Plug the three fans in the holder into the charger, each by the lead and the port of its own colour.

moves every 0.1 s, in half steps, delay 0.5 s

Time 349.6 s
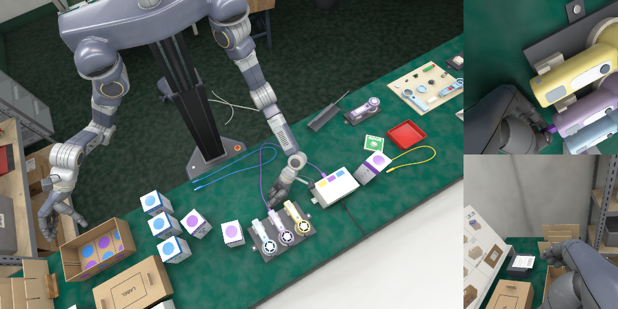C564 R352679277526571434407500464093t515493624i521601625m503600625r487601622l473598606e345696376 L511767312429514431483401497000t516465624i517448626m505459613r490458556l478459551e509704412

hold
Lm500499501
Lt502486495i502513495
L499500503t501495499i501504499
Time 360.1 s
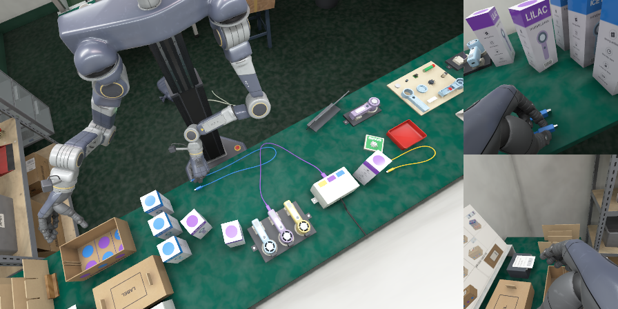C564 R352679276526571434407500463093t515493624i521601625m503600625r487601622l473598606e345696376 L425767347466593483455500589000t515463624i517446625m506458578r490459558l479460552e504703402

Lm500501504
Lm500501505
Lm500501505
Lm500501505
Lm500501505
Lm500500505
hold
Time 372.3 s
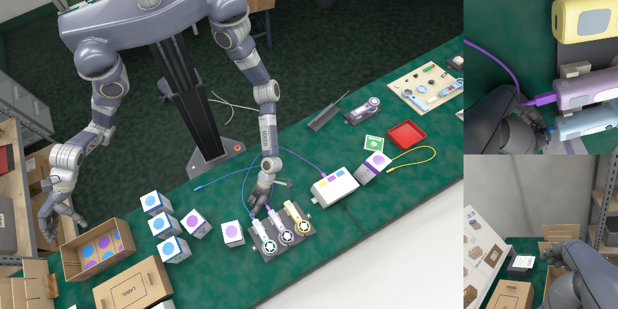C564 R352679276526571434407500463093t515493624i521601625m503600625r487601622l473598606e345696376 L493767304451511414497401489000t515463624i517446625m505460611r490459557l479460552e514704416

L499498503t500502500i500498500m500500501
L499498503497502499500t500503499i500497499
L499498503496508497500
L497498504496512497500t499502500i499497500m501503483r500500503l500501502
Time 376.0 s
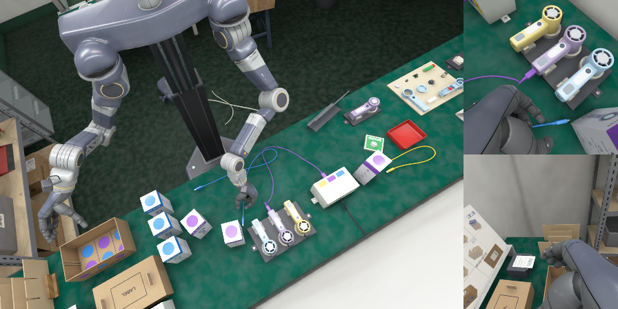C564 R352679276526571434407500464093t515493624i521601625m503600625r487601622l473598606e345696376 L482756310462577448413451492012t515472624i515434626m506456575r490460566l478461560e519696399

L496508497506508474500
L498504496505506479500
L500502500503504485500e481488478
L499502503501504490500
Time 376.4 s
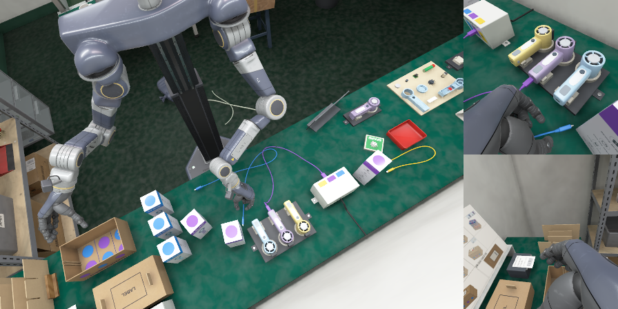C564 R352679276526571434407500464093t515493624i521601625m503600625r487601622l473598606e345696376 L482758309479587456403476497012t515472624i515434626m506456575r490460566l478461560e515692389

hold
L501500502
hold
hold
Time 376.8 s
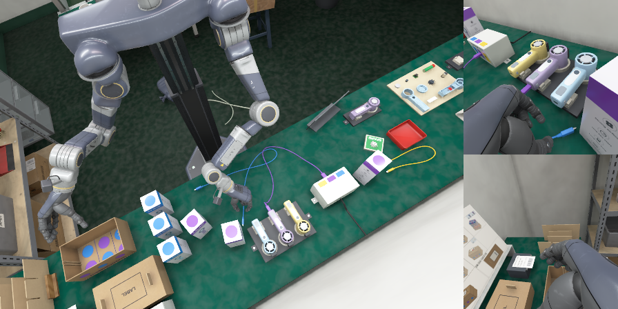C564 R352679276526571434407500464093t515493624i521601625m503600625r487601622l473598606e345696376 L482760308495592462400496503012t515472624i515434626m506456575r490460566l478461560e508690382

L501506497
L500514491500498500500
L500524487
L499530482501498502500
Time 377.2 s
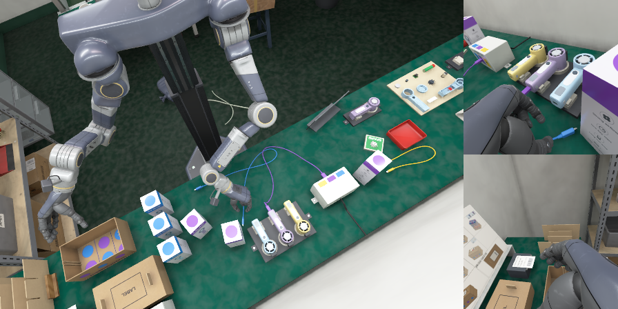C564 R352679276526571434407500463093t515493624i521601625m503600625r487601622l473598606e345696376 L482761308499593462400500504012t515472624i515434626m506456575r490460566l478461560e507689380

L499532482
L499530485
L500528488
L500522491
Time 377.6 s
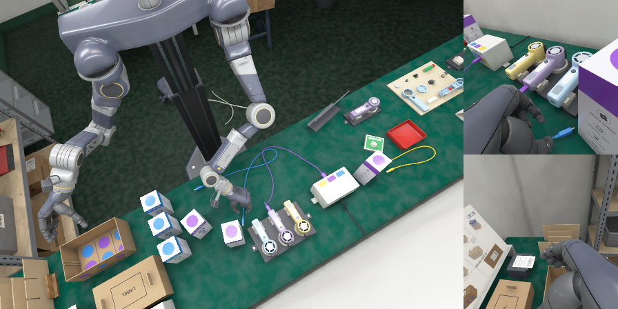C564 R352679276526571434407500464093t515493624i521601625m503600625r487601622l473598606e345696376 L481763306499593462400500503012t515472624i515434626m506456575r490460566l478461560e505689380

L500516496
L501510497
hold
L501504502
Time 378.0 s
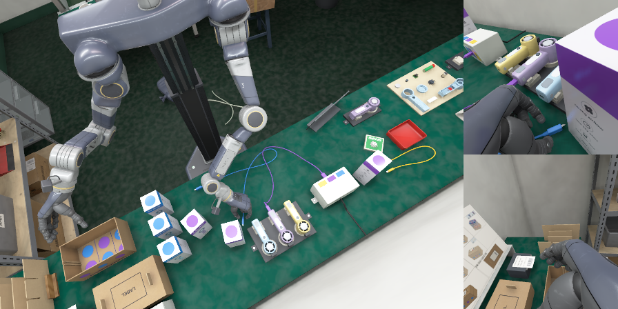C564 R352679276526571434407500464093t515493624i521601625m503600625r487601622l473598606e345696376 L481770302499593463400500503012t515472624i515434626m506456575r490460566l478461560e498689377

hold
Lt501501501
Lt501497501i501504500
Lt501496500i501505500
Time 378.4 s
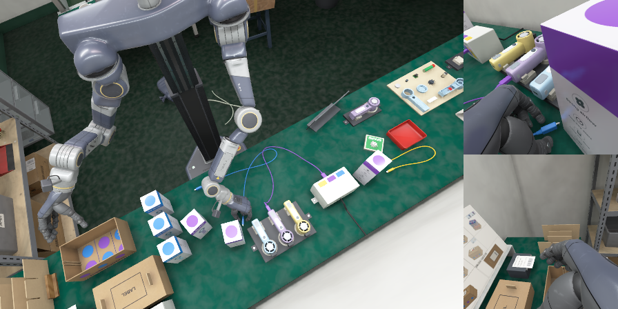C564 R352679277526571434407500464093t515493624i521601625m503600625r487601622l473598606e345696376 L481773301499593463400500503011t514472624i515435625m506456575r490460566l478461560e493688376

Lt501495500i501505500
L504504503t500495500i500505500
L504504503499500498500i500505500
Lt500495500i500505500
Lt500493500i500506500
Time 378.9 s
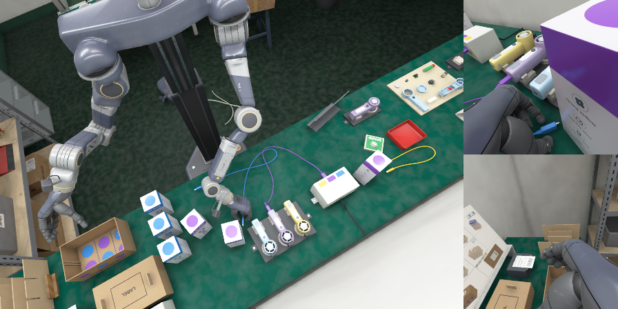C564 R352679276526571434407500463093t515493624i521601625m503600625r487601622l473598606e345696376 L481773301498593463400499503009t514470625i516436626m506456575r490460566l478461560e493688376

Li501506500
Lt500492499
Lt500492498i501506498m500500499r500500499
Lt501485494i502514494m500500497r500500497l501499498
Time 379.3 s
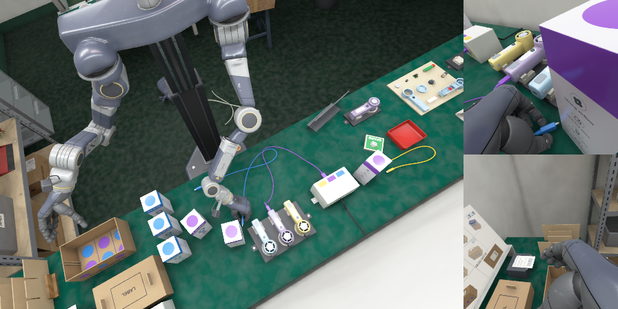C564 R351679276526571434407500464093t515493624i521601625m503600625r487601622l473598606e345696376 L480773300498593462400499503004t515468625i516442626m506456575r490460566l478461560e493688376

L505504504t502477490i504521490
L506492503t504465483i506531482m500500497r500500497l501500497
L505480504t505462480i508534479m500500497r500500497l500500498
L502470504t505465483i507532481m500500497l500500498
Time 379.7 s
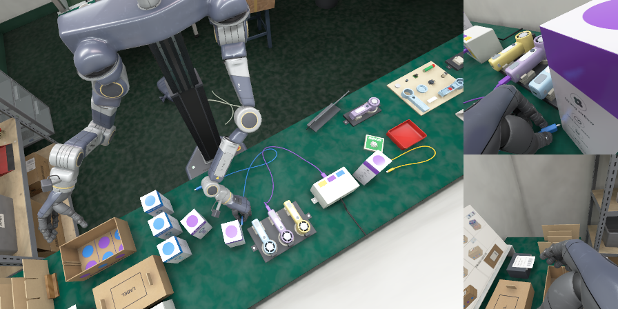C564 R351679277526571434407500464093t515493624i521601625m503600625r487601622l473598606e345696376 L480773300498593462400499503000t515465626i516446626m506456575r490460566l478461560e493688376

L500470504t505473488i505525487m500500497r500500497l501500498
L502482504t504481493i503517492m500500497r500500497l501499498
L501494502i503517493m500500497l500499498
Lt504482493m500500497r500499497l500500498
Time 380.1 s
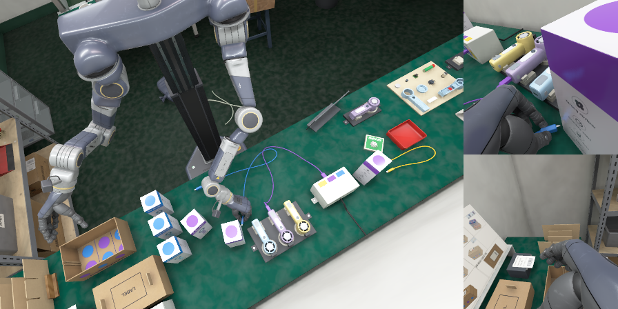C564 R352679276526571434407500463093t515493624i521601625m503600625r487601622l473598606e345696376 L481772300499593463400500503000t514463624i517447625m506456571r490460563l479461557e494688376

L501498502i498518492m500500497l500500498
hold
Lt507484494i497519491m500499498r499499499l500499498
hold
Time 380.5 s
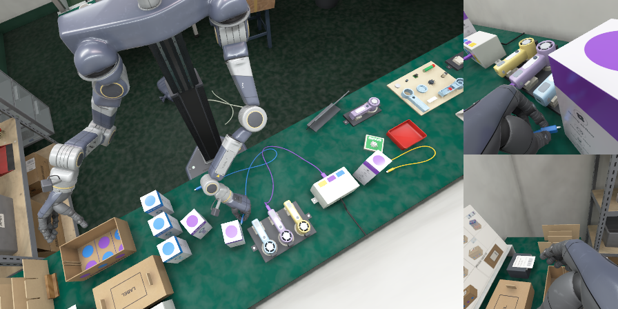C564 R352679276526571434407500463093t515493624i521601625m503600625r487601622l473598606e345696376 L481768301499593463400500503000t514463624i520447626m506456567r491460560l479460554e498688376

Lt510483494i500519491r499499499
Lt509481494i503517493m500500499r500499499l500499499
hold
hold
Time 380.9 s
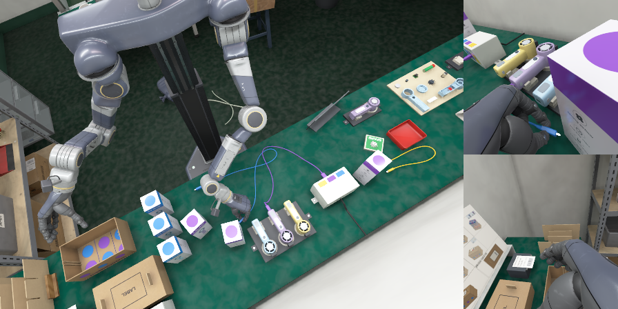C564 R352679276526571434407500463093t515493624i521601625m503600625r487601622l473598606e345696376 L481767300499593463400500503000t512462624i521447626m506456564r491459557l479460552e498688376

Lt503481493r500499500
Lt502481493m499501506
Lm499500507
Lm500500508
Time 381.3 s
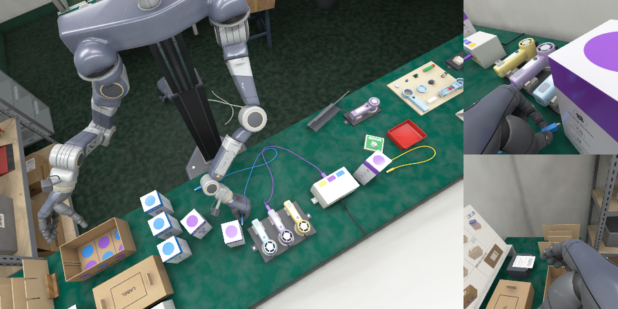C564 R352679276526571434407500463093t515493624i521601625m503600625r487601622l473598606e345696376 L481767300499593463400500503000t517464625i517447626m506455563r490458556l478459551e498688376

Lm500499508
hold
Lm500501505
Lm500502504
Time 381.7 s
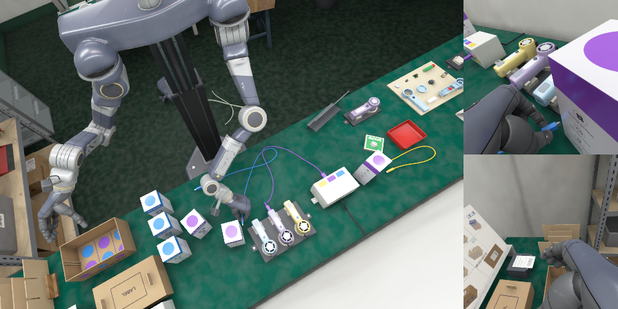C564 R352679276526571434407500463093t515493624i521601625m503600625r487601622l473598606e345696376 L481767300499593463400500503000t517463625i517446626m506456565r490457556l478458550e498688376

Lm500502504
hold
hold
Lm500502503
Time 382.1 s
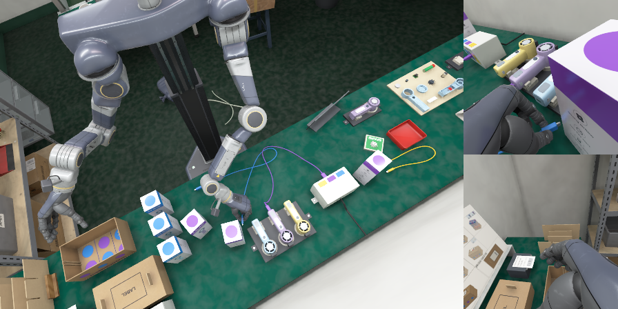C564 R352679276526571434407500463093t515493624i521601625m503600625r487601622l473598606e345696376 L481767300499593463400500503000t517463625i517446626m506455575r490457556l478458550e498688376

Lm500502504
Lm500502504
Lm500501505
Lm500501505
Lm500501505
Lm500501505
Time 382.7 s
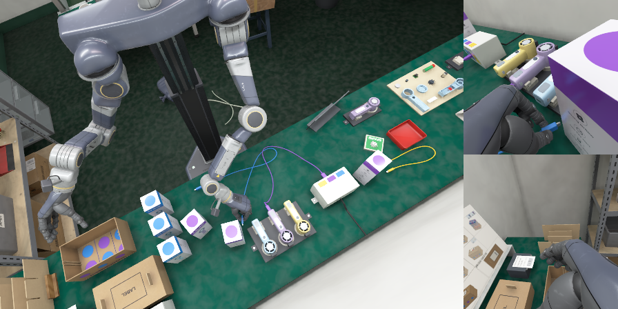C564 R352679276526571434407500463093t515493624i521601625m503600625r487601622l473598606e345696376 L481767300499593463400500503000t517463625i517446626m506458581r490457556l478458550e498688376

hold
hold
Lm500500505
hold
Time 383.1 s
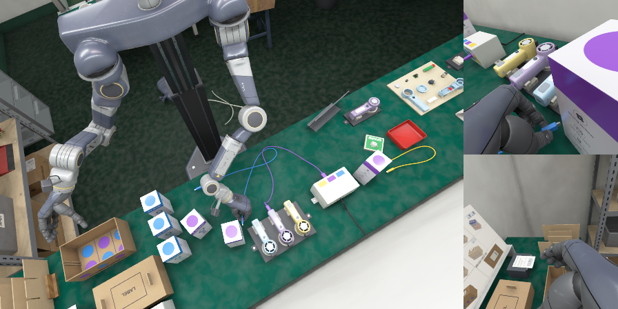C564 R352679276526571434407500463093t515493624i521601625m503600625r487601622l473598606e345696376 L481767300499593463400500503000t517463625i517446626m506460587r490457556l478458550e498688376

Lm500500505
Lm500500505
hold
Lm500500505
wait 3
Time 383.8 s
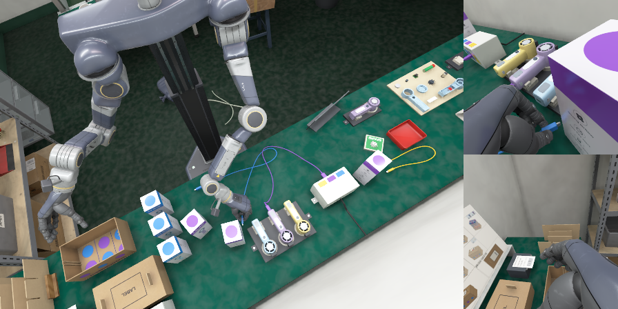C564 R352679276526571434407500463093t515493624i521601625m503601625r487601622l473598606e345696376 L481767300499593463400500503000t517463625i517446626m506461596r490457556l478458550e498688376

Lm499499505
hold
Lm500499505
Lm500498505
Lm500498505
Lm500498505
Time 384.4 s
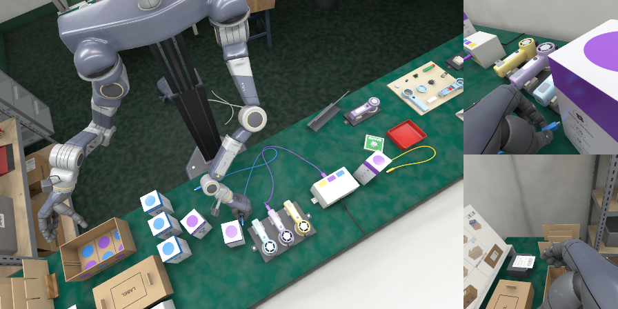C564 R352679276526571434407500463093t515493624i521601625m503600625r487601622l473598606e345696376 L481767300499593463400500503000t518463625i517446626m506461601r490457556l478458550e498688376

hold
hold
hold
L502498508500498509500e517498502
L506498515501494518500
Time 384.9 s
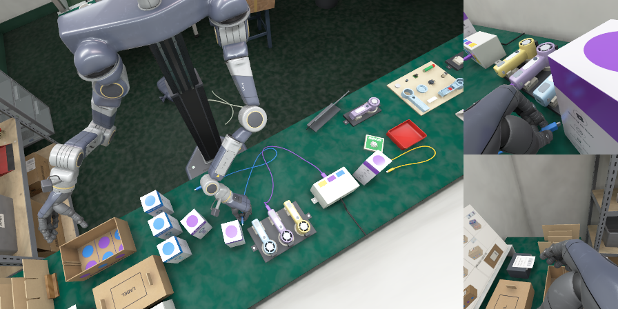C564 R352679276526571434407500463093t515493624i521601625m503600625r487601622l473598606e345696376 L481767300499593463400500503000t517463625i517446626m505459609r490457556l478458550e498688376

L511498524501490527500
L512498530500490534500
L510498531497490536500
L510498531494488535500
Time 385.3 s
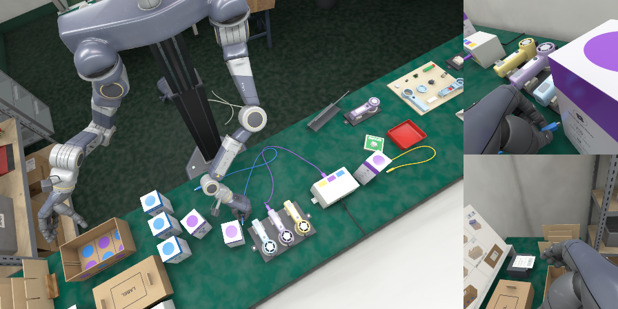C564 R352679276526571434407500463093t515493624i521601625m503600625r487601622l473598606e345696376 L481768301498593463400499503000t517463625i517446626m505458612r490457556l478458550e498688376

L511498528491488534500e538522561
L510498527489490534500e533522564
L510500527489490534500e523522567
L509500525490488535500e514524568
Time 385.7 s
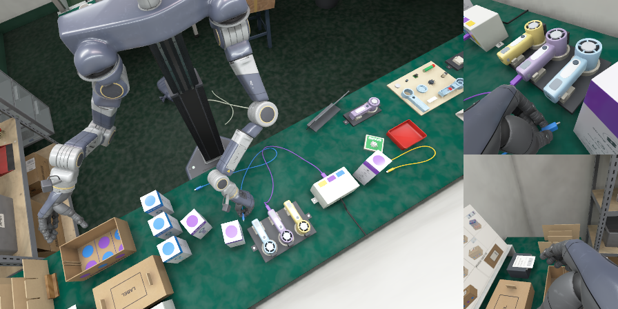C564 R352679276526571434407500463093t515493624i521601625m503600625r487601622l473598606e345696376 L482767305481591462403477496000t517463625i517446626m505458612r490457556l478458550e507690382

L507500521490490535500e505522563
L505502518490490535500e499520560
L506502515491490534500e495516553
L506502515491490534500e492514548
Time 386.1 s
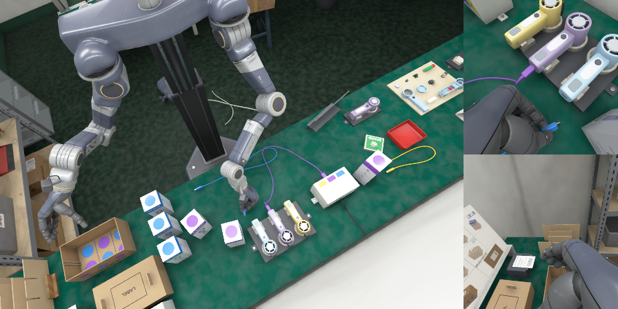C564 R352679276526571434407500463093t515493624i521601625m503600625r487601622l473598606e345696376 L484767311462580454413452490000t517463625i517446626m505458612r490457556l478458550e516696396

L505502513490488533500e488514545
L504504511489488534500e485512540
L503504510489488534500
L503504510489488534500
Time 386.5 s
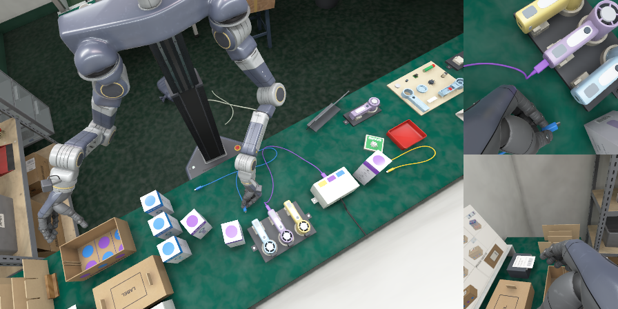C564 R352679276526571434407500463093t515493624i521601625m503600625r487601622l473598606e345696376 L484766314446564445430430488000t517463625i517446626m505458612r490457556l478458550e518701411

L503504510486488533500
L502504508485488531500
L501502506487488526500
L501502506485490519500
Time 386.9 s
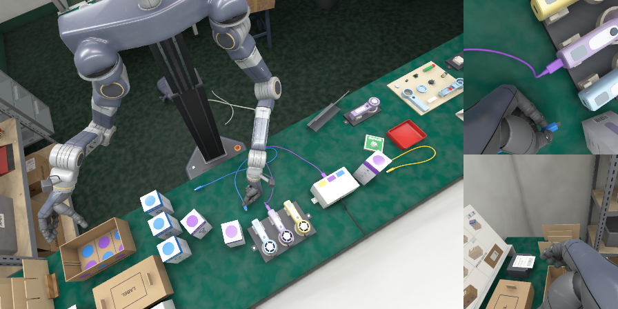C564 R352679276526571434407500463093t515493624i521601625m503601625r487601622l473598606e345696376 L485766316438544435451414489000t517463625i517446626m505458612r490457556l478458550e515704421

L500502504489492513500e484506513
L500502504493496508500
L502500504496498505500
hold
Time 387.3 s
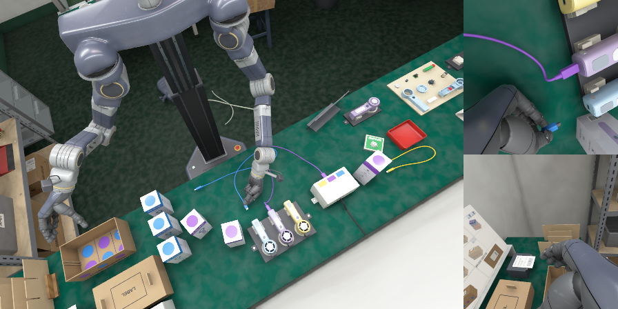C564 R352679276526571434407500463093t515493624i521601625m503600625r487601622l473598606e345696376 L485766317436521426474404494000t517463625i517446626m505458612r490457556l478458550e509706428

hold
hold
L501500497
L504500491500502500500
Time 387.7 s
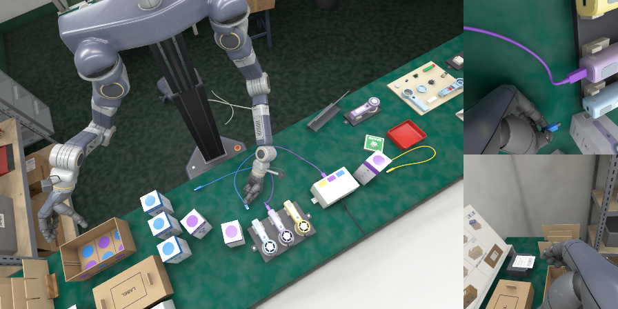C564 R352679276526571434407500463093t515493624i521601625m503600625r487601622l473598606e345696376 L485767317439510422483401500000t517463625i517446626m505458612r490457556l478458550e505708431

L510500485
L515500481501502502500m499498504
L514500479503502501500m499497505
L513500477m499496505
L514500479500502500500m499496504
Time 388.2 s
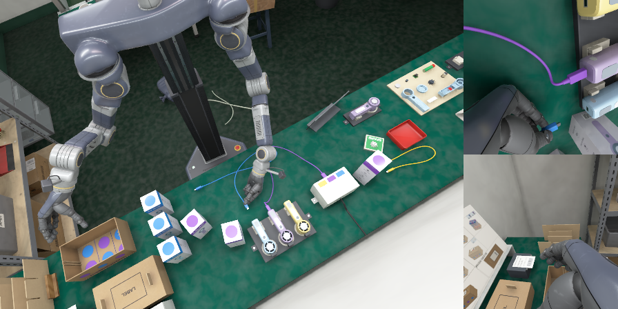C564 R352679276526571434407500463093t515493624i521601625m503600625r487601622l473598606e345696376 L486767317439510421484401501000t517463625i517446626m505458612r490457556l478458550e505708431

L512498480501504502500m500496503
L511498483m500496501
L510500485
L507500492
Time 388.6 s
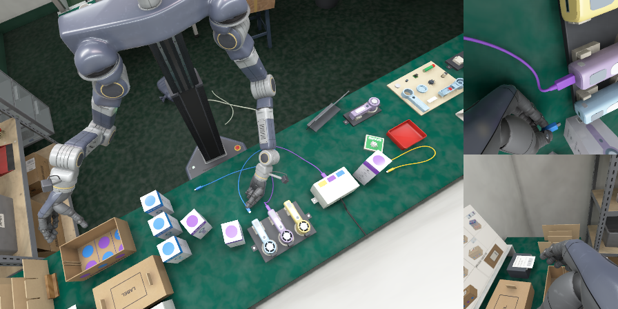C564 R352679276526571434407500463093t515493624i521601625m503600625r487601622l473598606e345696376 L488767313437510423484401500000t517463625i517446626m505458614r490457556l478458550e511706425

L506500494m500501499
Lm500501498
Lm500501498
hold
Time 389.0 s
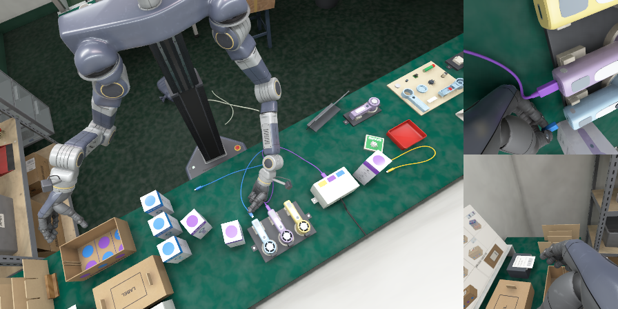C564 R352679276526571434407500464093t515493624i521601625m503600625r487601622l473598606e345696376 L490767308436511424485401499000t517463625i517446626m505456616r490457556l478458550e515704418

Lm500499501
Lm500499500
hold
Lm500500499
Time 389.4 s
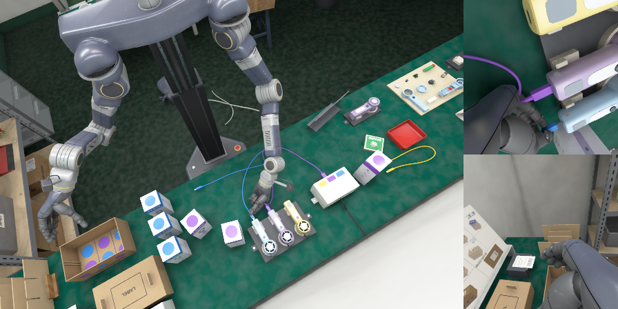C564 R352679276526571434407500464093t515493624i521601625m503600625r487601622l473598606e345696376 L491767306436511424485401499000t517463625i517446626m505458613r490457556l478458550e516703416

L500498500
Lm500501500
hold
hold
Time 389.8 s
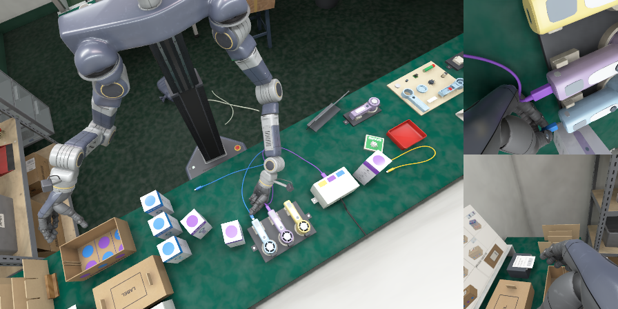C564 R352679276526571434407500463093t515493624i521601625m503600625r487601622l473598606e345696376 L491767306436511424485401499000t517463625i517446626m505458613r490457556l478458550e516703416

hold
hold
hold
hold
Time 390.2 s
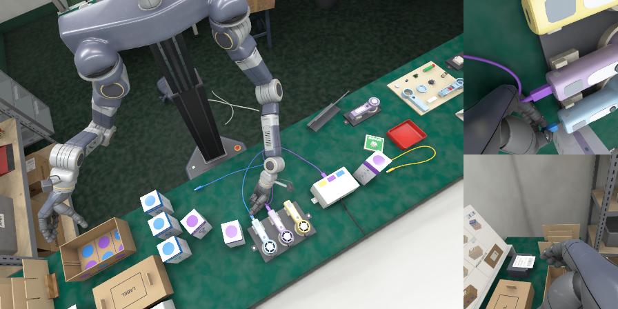C564 R352679276526571434407500463093t515493624i521601625m503600625r487601622l473598606e345696376 L491767306436511424485401499000t517463625i517446626m505459612r490457556l478458550e516703416

L504498500500502500500
L507496496503504501500
L506496494
L506498494
L508498493
L508496493
L509496491
L510496490
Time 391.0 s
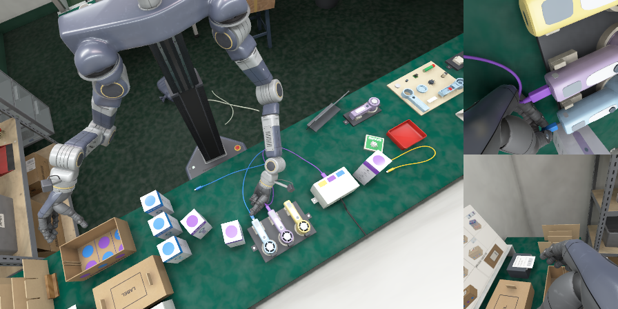C564 R352679276526571434407500463093t515493624i521601625m503600625r487601622l473598606e345696376 L492767305435511425485401498000t517463625i517446626m505459612r490457556l478458550e516702415

hold
Lm500499500
hold
Lm500498501
